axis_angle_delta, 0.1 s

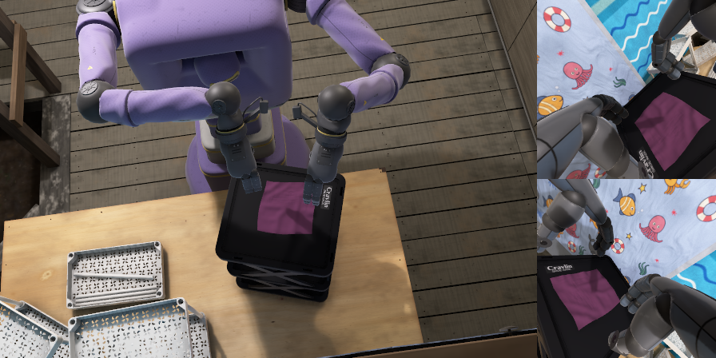R 513 68 499, 0 1 -100, 100 8 0, 40, tips 17 12 106, 26 68 107, 7 68 107. L 547 211 496, 2 -2 -100, -94 34 -3, 83, tips 17 10 104, 26 -91 107, 7 -91 107. Camera 977 131 1628, -37 -2 -93, 12 99 -7

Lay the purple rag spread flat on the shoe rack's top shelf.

done
